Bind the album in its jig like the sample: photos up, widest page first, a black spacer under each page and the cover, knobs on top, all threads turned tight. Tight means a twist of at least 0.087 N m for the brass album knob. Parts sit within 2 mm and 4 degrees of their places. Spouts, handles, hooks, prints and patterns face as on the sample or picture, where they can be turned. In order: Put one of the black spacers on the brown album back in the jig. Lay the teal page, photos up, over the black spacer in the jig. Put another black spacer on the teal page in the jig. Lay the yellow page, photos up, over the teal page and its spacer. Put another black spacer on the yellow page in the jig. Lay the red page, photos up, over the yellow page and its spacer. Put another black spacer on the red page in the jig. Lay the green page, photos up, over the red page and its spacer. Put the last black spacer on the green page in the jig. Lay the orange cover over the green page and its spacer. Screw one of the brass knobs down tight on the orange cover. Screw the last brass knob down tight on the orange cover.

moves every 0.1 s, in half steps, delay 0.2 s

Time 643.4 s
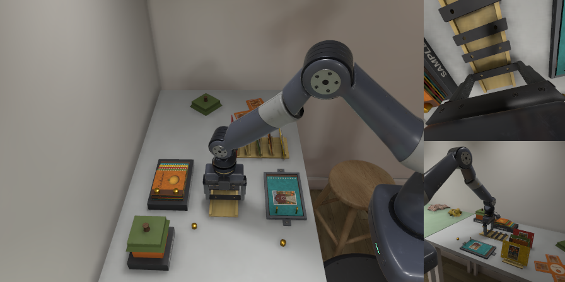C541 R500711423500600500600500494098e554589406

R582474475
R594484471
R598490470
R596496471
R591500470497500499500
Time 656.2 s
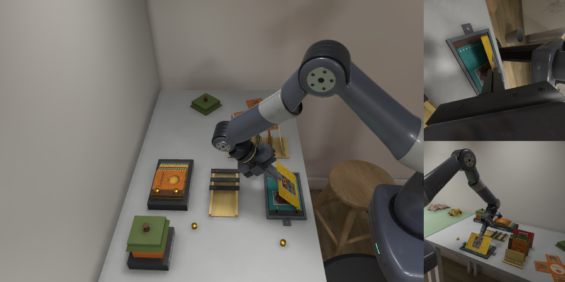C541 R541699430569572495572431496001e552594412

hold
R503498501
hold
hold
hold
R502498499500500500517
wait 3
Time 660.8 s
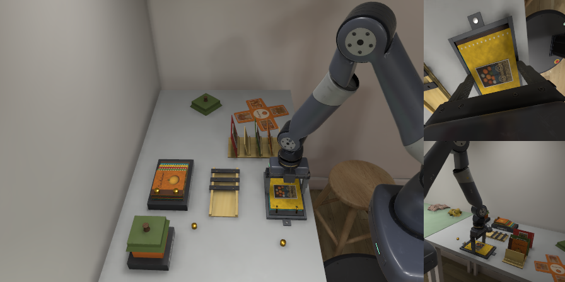C541 R546714430500600500600500493100e571576415

hold
R500498500
hold
hold
hold
hold
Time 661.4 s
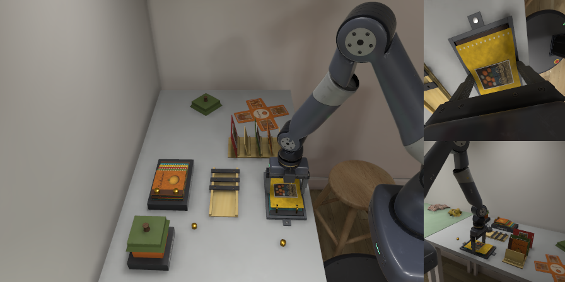C541 R546714430501600500600499493097e571576415

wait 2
R502496499
R502494499
R500488500
R500482500
R501476497
R503476495
R498482488
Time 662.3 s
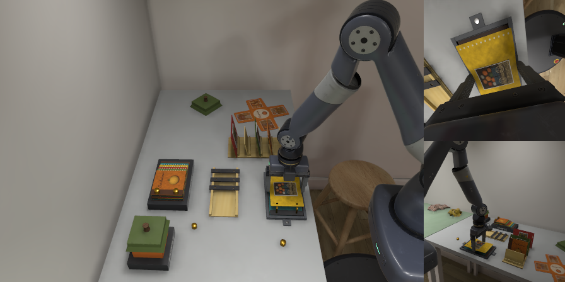C541 R546711430500600500600500493097e573573413

R498490482
R498496480
R499500484
R499504490
R500506494
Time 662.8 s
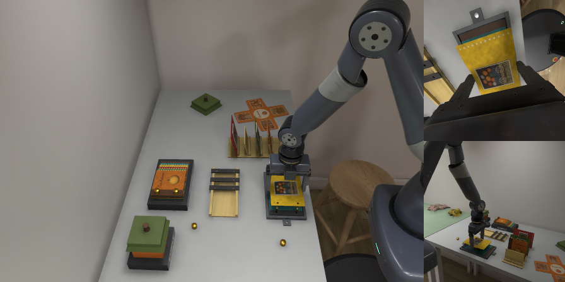C541 R545708426501600500600499494097e574571410

R499508498
R500508500
R500508500
R500508500
R502508499
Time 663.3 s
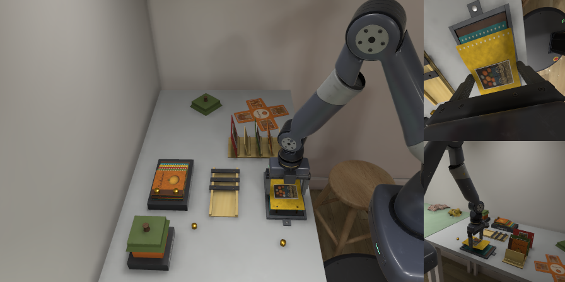C541 R545710425501600500600499493097e572573410

R502506499
R502504499
R500504500
hold
hold
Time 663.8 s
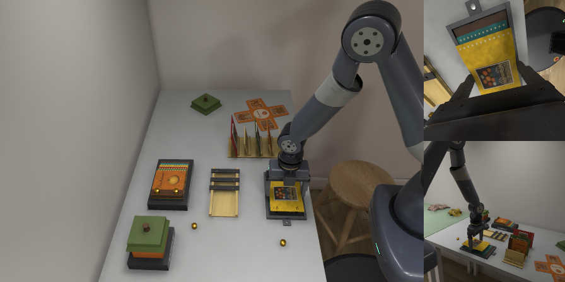C541 R545712425501600500600499493097e571574411

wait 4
R503504501
R503508501
R500510500
R500508500500500500508
R502504499
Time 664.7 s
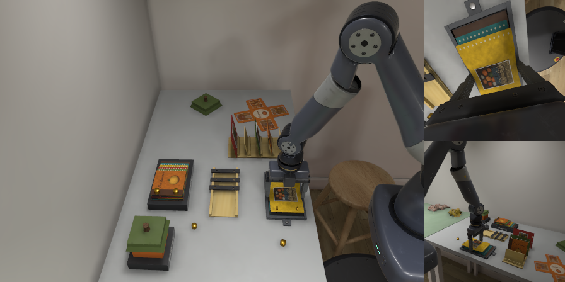C541 R545713425500600500600500493097e570575412

hold
hold
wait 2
R500490500
R498478501
R490464501
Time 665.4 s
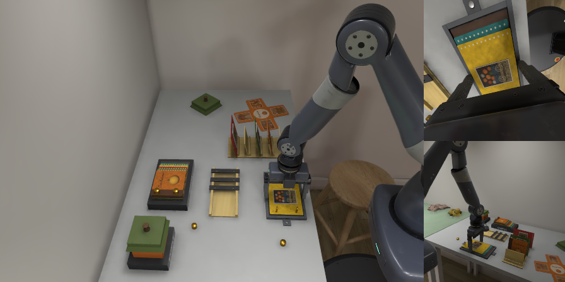C541 R545714425501600500600499493105e570575412

R475456506
R449464512
R425480516
R411492519
R404498521
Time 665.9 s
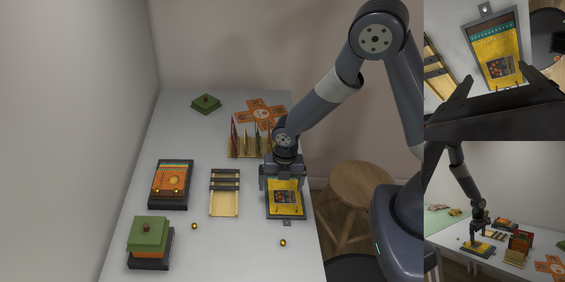C541 R537705427501600500600499494105e572573409

R402502522
R404506521
R408510520
R415512517
R435510515
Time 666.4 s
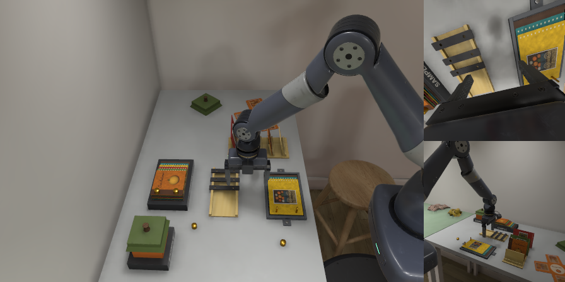C541 R511706432501600500600499494105e560584411

R459506509
R482502504
hold
R502498499
hold
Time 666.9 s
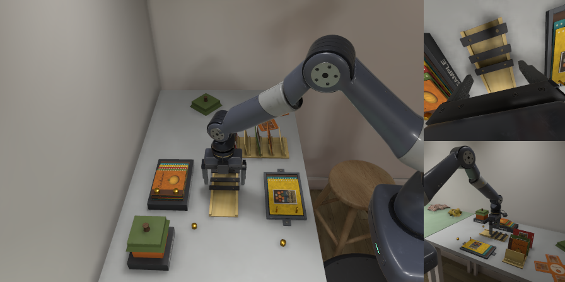C541 R498708435501600500600499494105e554591412

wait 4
R502508499
R502516499
R500524500
R500526500
R502520499
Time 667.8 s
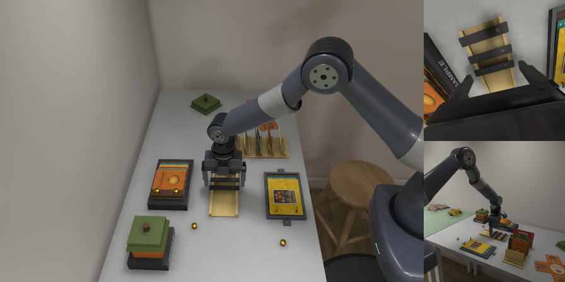C541 R498711435501600500600499494105e553593412

R502512499
hold
hold
R502498499501500502497
hold
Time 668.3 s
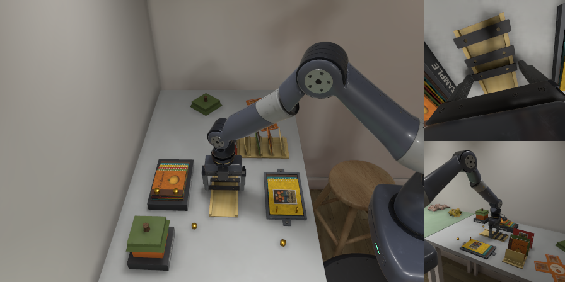C541 R498714435501600500600499494105e552595413

R503498501500500500497
R503498501500500500497
hold
R502498499500500500497
hold
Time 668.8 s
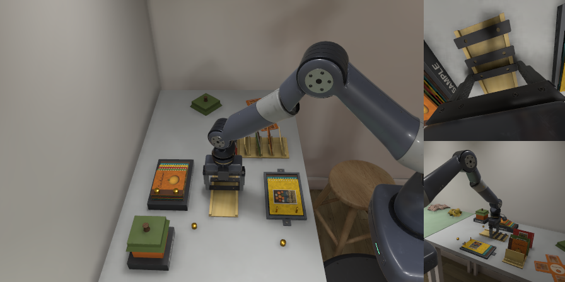C541 R498714435500600500600500494098e552595413

R502498499500500500497
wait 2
R504490499
R511482494
R527468487
R545460477
R566464464
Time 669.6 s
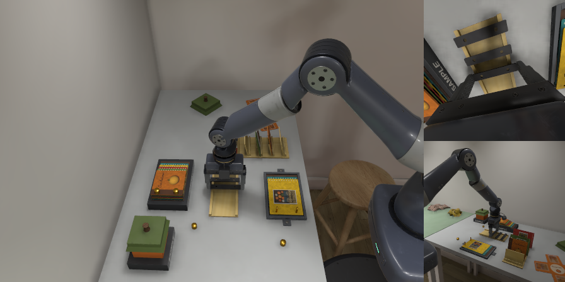C541 R500711434500600500600500494098e554591412

R582476454
R593484450
R597492449
R595496450
R589498452
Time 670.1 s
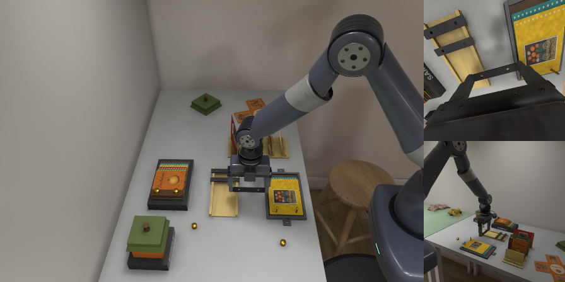C541 R519705423500600500600500494098e564578406

R582502456
R575504460
R554504472
R534504481498500501500
R516502491
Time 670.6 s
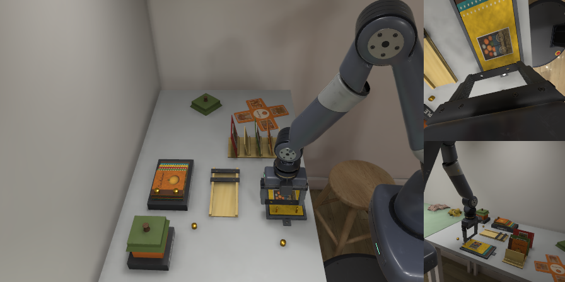C541 R542705410500600500600500494098e573569400

R506500498
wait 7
R500500500
R500502500
R500506500
R502508499
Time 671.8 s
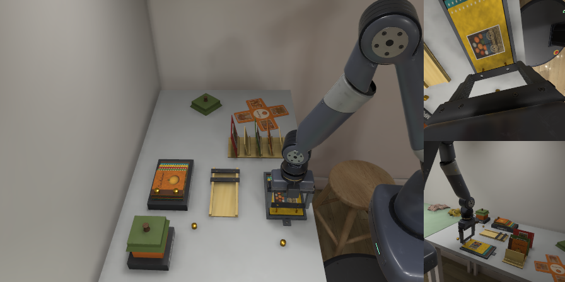C541 R544706409500600500600500493098e574569400

R502510499
R503510501
R501508502
R500506500
R500506500
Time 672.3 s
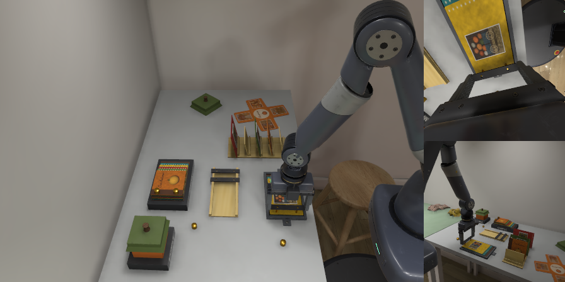C541 R544709409500600500600500493098e571570401

R502506499
R503504501
hold
hold
hold
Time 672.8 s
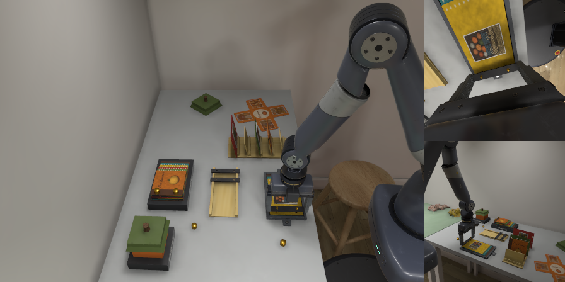C541 R544710409500600500600500493098e570571401

R500506500
R500512500
R500512500
R502508499500500500507
R502506499
hold
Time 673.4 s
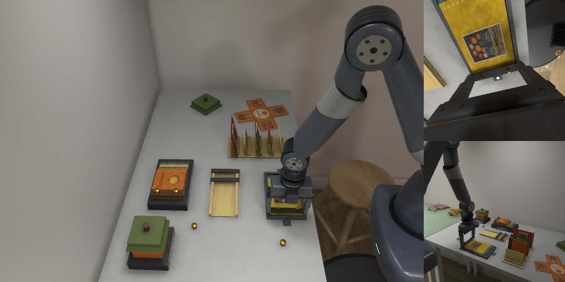C541 R544712409500600500600500493098e568573402

hold
R501498502
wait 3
R500488500
R501474502
R499452509
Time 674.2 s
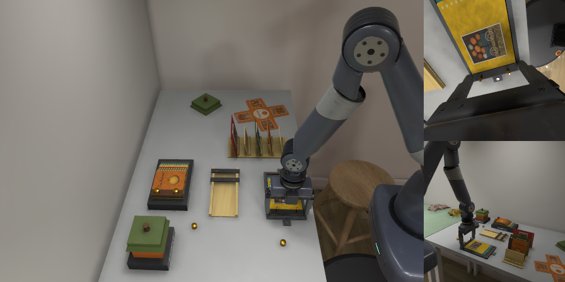C541 R544713409500600500600500493105e569573401

R492434520499500498460
R484422535501500496460
R478420547500500494460
R471424560500500494460
R467438568499500492460
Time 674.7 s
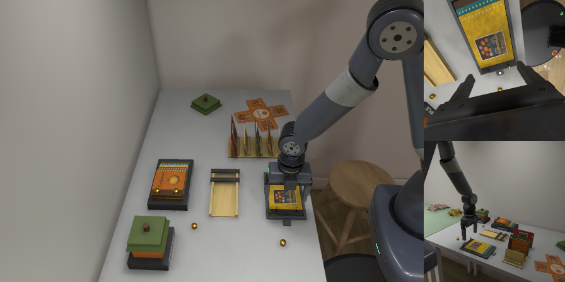C541 R541697415502600500600498493088e581564400

R462460576499500492460
R458482583500500494460
R456496590500500494467
R455500593500500494500
R453502593500500494500
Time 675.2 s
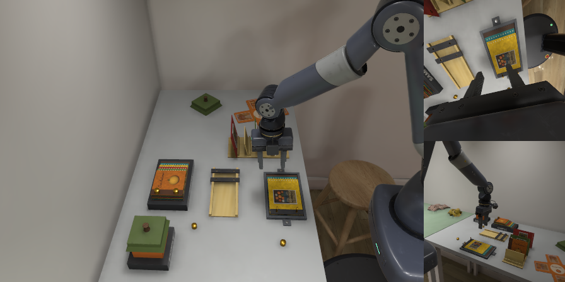C541 R531685435508600499599492494043e578568409

R455502593502500493500
R454502591502500493500
R454502591501500496500
R453502593501500496500
R455500593500500494500
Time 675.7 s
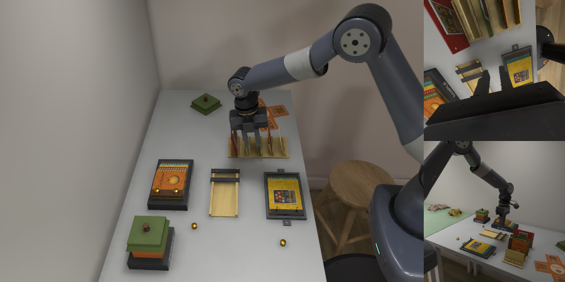C541 R519686460515599498599485494024e567583423

R455500588500500494500
R459500581503500495500
R468500563
R482498540502500499500
R491496518
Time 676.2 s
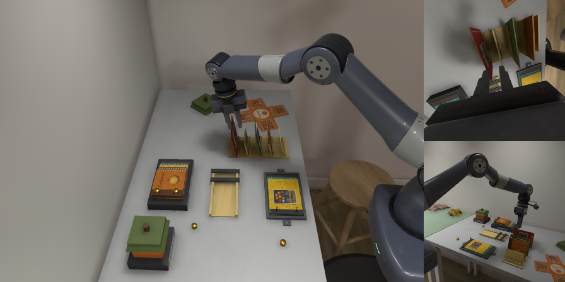C541 R507687483521598498598479494024e558606435

R497498505
hold
hold
hold
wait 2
R502506499500498500492
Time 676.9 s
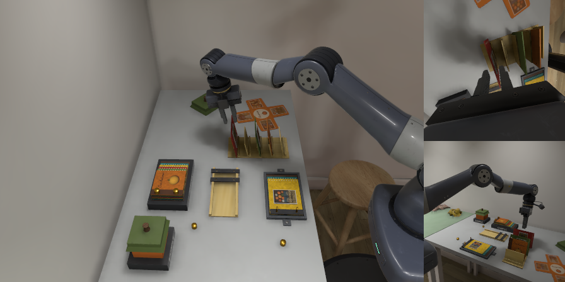C541 R505687487521598499598479493024e557609437

R504516501
R506526500500498500493
R508526499
R508522499
R506514500
hold
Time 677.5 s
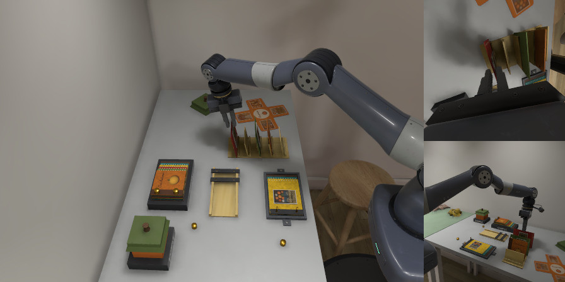C541 R506692487521598499598479495012e557611437

hold
R501498497500500500495
hold
hold
R502498499500500500497
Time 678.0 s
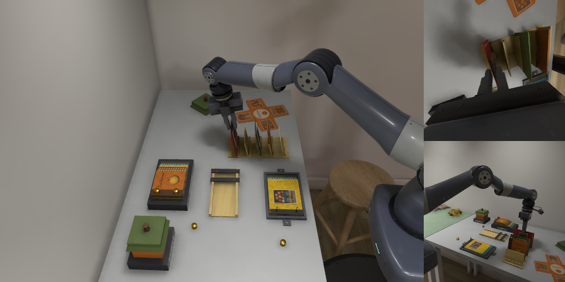C541 R506694487521598499598479495005e557611437

hold
hold
R502498499
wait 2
R499490498
R497480492
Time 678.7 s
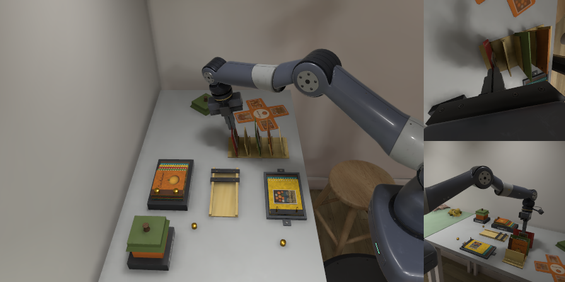C541 R506694487521598499598479495001e557611437

R496472470
R494472443
R493478414
R496486398
R502488392499500498500
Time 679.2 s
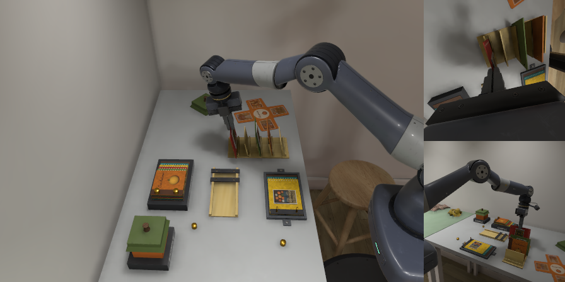C541 R505688476521598499598479495001e557602431

R511492393499500496500
R532498405498502486500
R557504418498502475500
R576510431498500467500
R587510438498500463500
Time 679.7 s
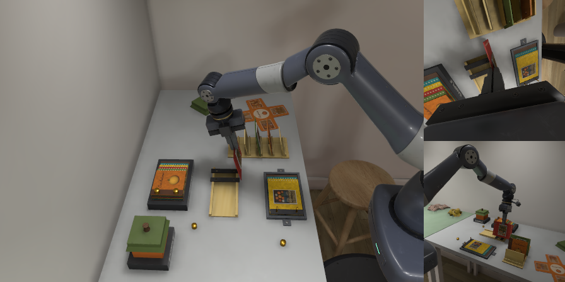C541 R511687449531595498595469494001e558589417

R592512440498500461500
R590510441498500461500
R583514445497502465500
R575520452498502469500
R551526469499500477500
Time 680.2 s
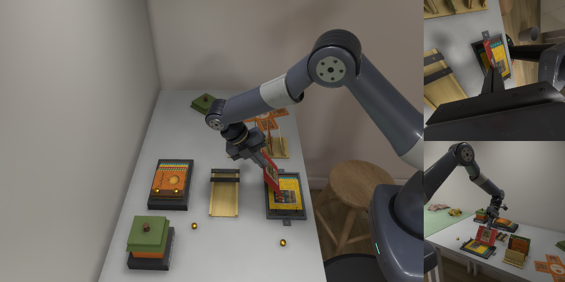C541 R534691433561579496579439495001e556588411

R526530483498500488500
R511522494
R504512499
R502504499500500500500
hold
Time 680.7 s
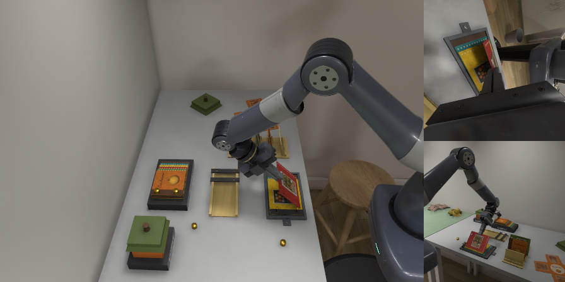C541 R541697428569572495572431496001e553592411

hold
R501500502500500500517
hold
hold
R502498499
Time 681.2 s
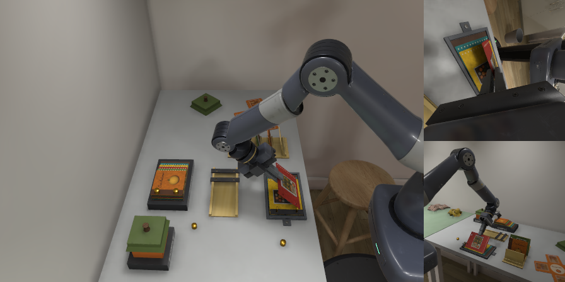C541 R541697428570572495571430496015e553593411

R502500499
R500502500
R496512499
R489524499
R485534501
R485536501
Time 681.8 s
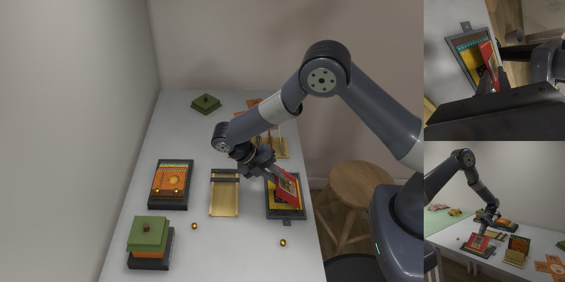C541 R540699428570572495572430496018e552594411

R490536501
R494532500
R492526501500500506500
R484516501501500516500
R487504500502500525540
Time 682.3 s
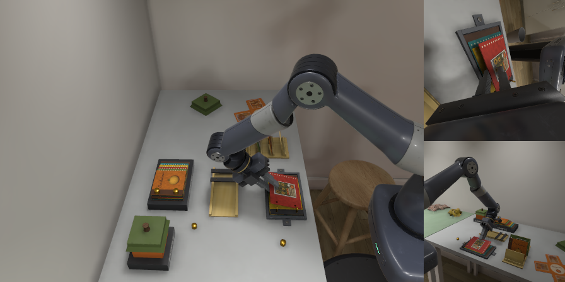C541 R536709429570572495572430496018e547602412

R502492499502500533540
R515488499502500539540
R521488499501500542540
R521492499500500540540
R521496499502500539540
